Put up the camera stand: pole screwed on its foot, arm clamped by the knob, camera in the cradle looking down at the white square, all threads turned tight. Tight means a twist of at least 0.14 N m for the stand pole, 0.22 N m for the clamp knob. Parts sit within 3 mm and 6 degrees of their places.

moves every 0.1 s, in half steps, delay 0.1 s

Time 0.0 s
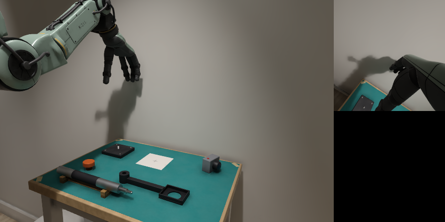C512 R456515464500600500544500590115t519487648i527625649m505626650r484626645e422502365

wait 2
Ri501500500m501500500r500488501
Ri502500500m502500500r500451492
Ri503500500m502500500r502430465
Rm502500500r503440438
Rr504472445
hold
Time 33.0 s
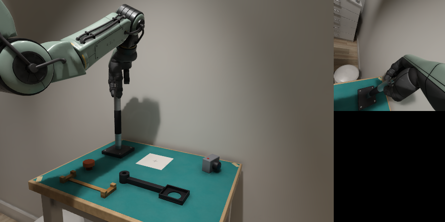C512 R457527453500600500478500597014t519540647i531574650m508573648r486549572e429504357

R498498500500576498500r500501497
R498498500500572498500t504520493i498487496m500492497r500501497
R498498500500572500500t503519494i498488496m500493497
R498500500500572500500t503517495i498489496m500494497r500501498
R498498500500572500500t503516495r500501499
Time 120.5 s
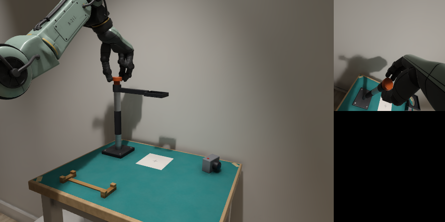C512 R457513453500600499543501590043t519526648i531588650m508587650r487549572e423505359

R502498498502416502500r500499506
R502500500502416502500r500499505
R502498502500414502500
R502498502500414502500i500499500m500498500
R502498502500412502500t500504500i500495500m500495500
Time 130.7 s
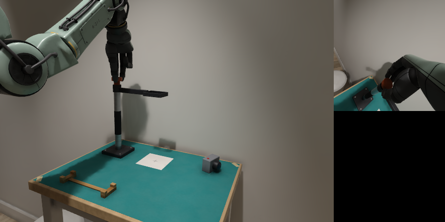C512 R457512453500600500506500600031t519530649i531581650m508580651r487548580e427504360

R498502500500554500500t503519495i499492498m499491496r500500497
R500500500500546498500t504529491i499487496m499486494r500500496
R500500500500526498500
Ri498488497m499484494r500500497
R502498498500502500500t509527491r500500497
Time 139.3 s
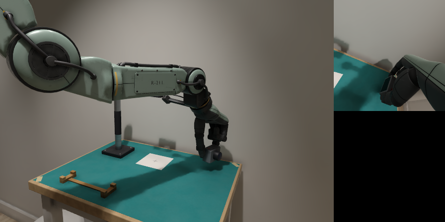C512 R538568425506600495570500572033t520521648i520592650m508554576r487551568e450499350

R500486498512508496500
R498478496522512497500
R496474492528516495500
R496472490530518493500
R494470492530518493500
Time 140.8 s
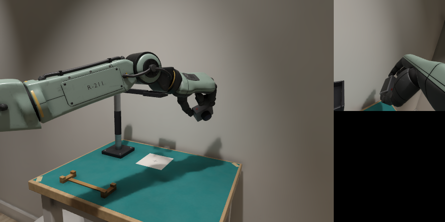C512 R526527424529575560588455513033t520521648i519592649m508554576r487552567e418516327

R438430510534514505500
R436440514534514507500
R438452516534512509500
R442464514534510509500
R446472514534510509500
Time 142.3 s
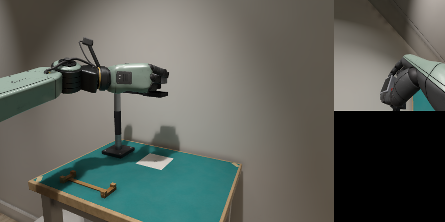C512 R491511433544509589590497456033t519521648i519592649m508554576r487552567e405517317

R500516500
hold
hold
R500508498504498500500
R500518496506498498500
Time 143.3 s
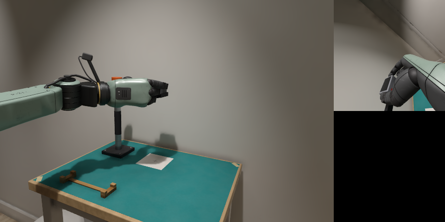C512 R491518433545504589590500455033t520521648i520592650m508554576r487552567e405517317

R502504502
hold
Rt500526495
hold
hold
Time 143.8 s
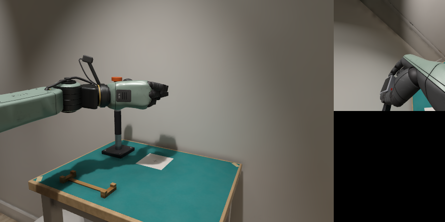C512 R492519433545504589590500455033t520521649i520592650m508554576r487552567e405517317

R500500500t500519497i502481497
Rt500506499i501493499
Rt500499500i500501500
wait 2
Rt500499500i500501500
Rt500497500i500503500
Rt500494500i500505500m500499504r500499504
Rt500495500m500498508r500498506
Rt500498500i500502500m500498509r500499507
R500496498t500499500m500499508r500499507
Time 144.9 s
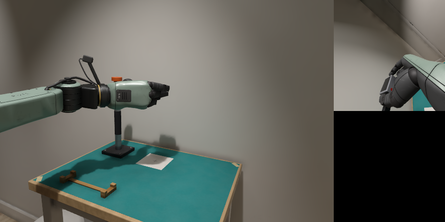C512 R492519433545504589590500455043t520514649i520599650m508553582r487550572e405517317

R492484486500502502500t500497500i500503500m500500505r500499506
R487468474498504504500m500500503r500499505
R481458469490508510500m500500502
R479456471482512515500
R477454471475508519500
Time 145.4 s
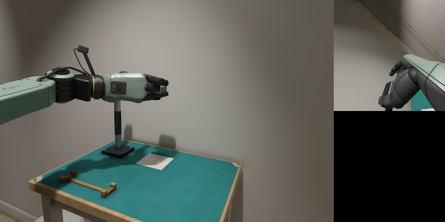C512 R489512427548512587587502451046t520511649i520601650m508552589r487549580e403517313

R475448471473502519500
R477446471473498519500
R479446471473494519500
R483452476474490517500
R489464482476488515500
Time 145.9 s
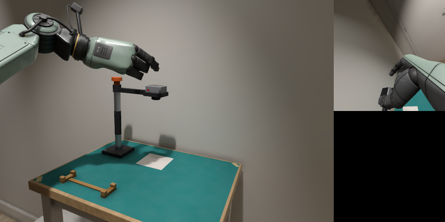C512 R482499419543541580587506451047t520511649i520601650m508552589r487549580e404517315

R494480490486492510500
R498492498494498504500
hold
hold
hold
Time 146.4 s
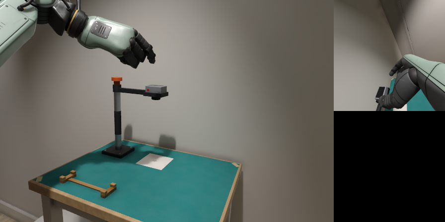C512 R480496417537551578588507454047t520511649i520601650m508552589r487549580e405517319

hold
hold
hold
hold
hold
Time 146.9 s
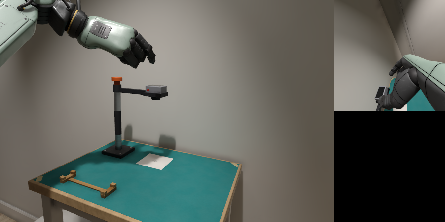C512 R480496417537551578588507454047t520511649i520601650m508552589r487549580e405517319

hold
hold
hold
hold
hold
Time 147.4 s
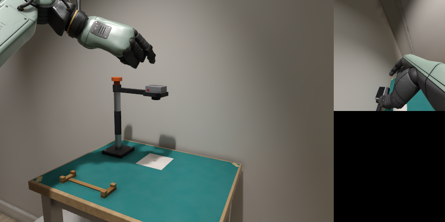C512 R480496417537551578588507454047t520511649i520601650m508552589r487549580e405517319

done
